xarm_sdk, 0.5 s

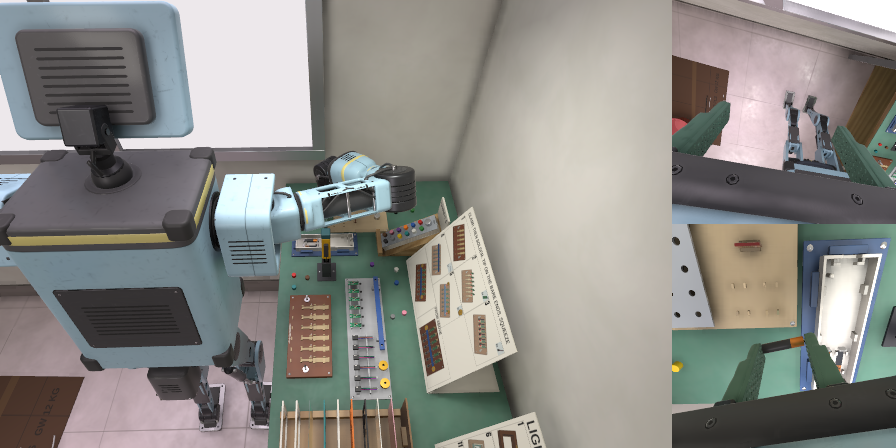R 345 -407 69, 1 3 -100, -98 -19 -1, 44. L 418 261 475, 0 0 -100, 0 -100 0, 110. Base. Camera -574 -401 1146, 63 -2 -77, -3 -100 0
right.set_servo_cartesian([345.4, -406.6, 69.4, -179.4, 1.4, -79.0])
right.set_gripper_position(337)
left.set_servo_cartesian([417.7, 261.0, 475.3, 179.9, -0.1, 0.1])
left.set_gripper_position(850)
base.move(0.0, 0.0, 0.0)

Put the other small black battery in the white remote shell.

right.set_servo_cartesian([319.0, -386.4, 68.2, -181.1, 2.2, -117.0])
right.set_gripper_position(319)
left.set_servo_cartesian([417.7, 261.1, 475.2, 179.9, -0.1, 0.1])
base.move(-0.2, 0.1, 0.0)
